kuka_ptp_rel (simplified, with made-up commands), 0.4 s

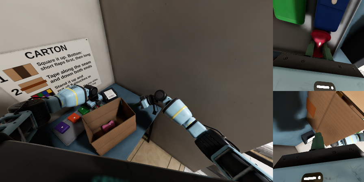R joints 55 7 -51 66 86 -63 -30, 500 94 143, -4 83 -55, -87 24 43, 0. L joints 71 43 -84 58 79 -69 -97, 528 405 22, 1 1 -100, 92 -40 1, 27. Torso joints 517. Base. Head 9 41. Camera 94 12 650, 74 11 -66, 15 -99 0

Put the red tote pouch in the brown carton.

R: PTP_REL {A1 -0.03, A2 0.04, A3 0.00, A4 0.07, A5 0.00, A6 0.01, A7 0.02}
R: GRIP(0.1)
L: PTP_REL {A1 1.03, A2 0.60, A3 0.28, A4 1.35, A5 0.06, A6 -1.54, A7 0.81}
L: GRIP(26.3)
